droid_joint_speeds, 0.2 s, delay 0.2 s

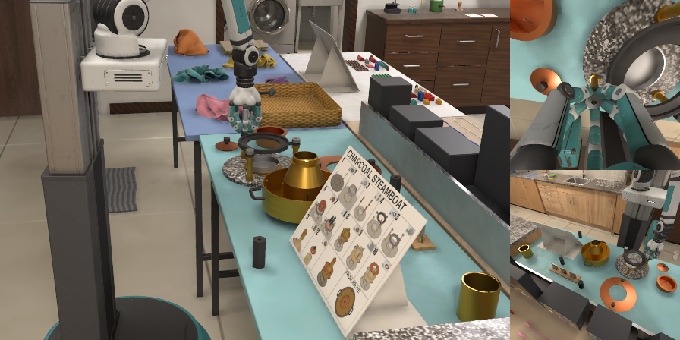R joints -40 49 113 1 17 165, 409 294 121, 0 0 -100, -58 -81 -1, 21, tips 0 -20 147, 17 -6 147, 10 14 147, -11 15 147, -19 -6 146. Torso joints 860. Base. Camera 325 -1762 847, 5 92 -39, 100 -5 2

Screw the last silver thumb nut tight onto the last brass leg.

[0.00, -0.02, 0.01, 0.00, 0.00, 0.00, 0.85, 0.005, -0.048, 0.021, 0.046, -0.032, 0.023, 0.026, 0.037, 0.020, -0.028, 0.057, 0.028, -0.059, -0.015, 0.028, 0.000, 0.000, 0.000, 0.00]
